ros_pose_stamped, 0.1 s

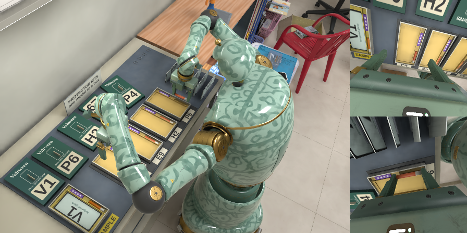R 382 -19 885, 0 0 -100, -100 -1 0, 64. L 432 402 978, -1 1 -100, 0 -100 -1, 110. Base. Camera 37 846 1898, 24 -58 -78, -86 -50 11
right_pose: {position: {x: 0.3820, y: -0.0193, z: 0.8849}, orientation: {x: 0.711, y: -0.704, z: -0.003, w: 0.000}}
right_gripper: {position: 0.0637}
left_pose: {position: {x: 0.4320, y: 0.4018, z: 0.9779}, orientation: {x: -1.000, y: 0.000, z: 0.005, w: 0.003}}
left_gripper: {position: 0.1100}
base: {forward: 0.0000, left: 0.0000, turn_left: 0.000}

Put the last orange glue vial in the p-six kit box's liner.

right_pose: {position: {x: 0.3795, y: -0.0180, z: 0.8837}, orientation: {x: 0.711, y: -0.703, z: -0.004, w: 0.001}}
right_gripper: {position: 0.0578}
left_pose: {position: {x: 0.4320, y: 0.4020, z: 0.9778}, orientation: {x: -1.000, y: 0.000, z: 0.005, w: 0.003}}
base: {forward: 0.0000, left: -0.0001, turn_left: 0.000}
